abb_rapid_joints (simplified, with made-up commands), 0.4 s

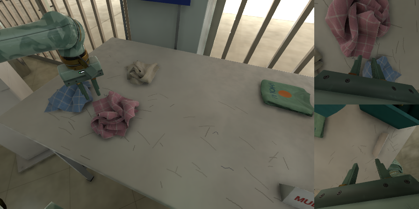R joints 128 53 -90 115 -114 124 75, 461 -235 192, 0 0 -100, -82 -58 0, 50. L joints 102 75 -85 114 126 -112 -52, 469 379 60, 0 0 -100, -80 60 0, 28. Torso joints 188. Base. Head 22 48. Camera 210 30 417, 62 25 -74, 37 -93 0
T_ROB_R: MoveAbsJ [127.6,53.5,-90.3,115.5,-114.1,124.4,74.9], v10, fine, tool0;
T_ROB_R: g_MoveTo 49.9;
T_ROB_L: MoveAbsJ [102.1,75.2,-84.9,113.7,126.3,-111.7,-51.8], v10, fine, tool0;
T_ROB_L: g_MoveTo 27.8;
Set_torso [187.7];
Set_base [0.0,0.0,0.0];
Set_head [22.0,48.1];

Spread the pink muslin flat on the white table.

T_ROB_R: MoveAbsJ [127.5,53.4,-90.4,115.4,-114.2,124.3,74.9], v10, fine, tool0;
T_ROB_L: MoveAbsJ [98.8,74.9,-85.2,112.7,122.1,-107.6,-54.5], v60, fine, tool0;
Set_base [0.0,0.1,0.0];
